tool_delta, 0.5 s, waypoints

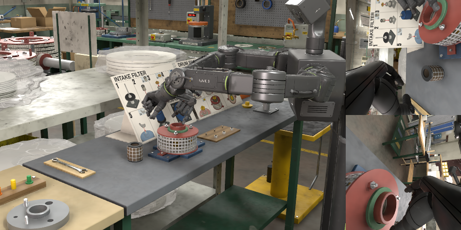R 25 484 1615, -53 82 -22, 38 0 -93, 59, tips 12 -10 103, 13 88 104, 6 36 63, -8 34 55, -18 33 50. L -83 432 1451, -55 82 -18, 32 0 -95, 11, tips 15 -23 90, 15 -56 92, 6 -37 62, -8 -34 56, -18 -33 50. Base. Camera 614, 0 28 96, 100 -1 0

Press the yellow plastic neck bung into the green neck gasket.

R489500485500500500501t500500500i500502500m500500499r500500501l500500500 L500500500500500500501t500500500i499499500m500500500r500500499l500500500 B500500500
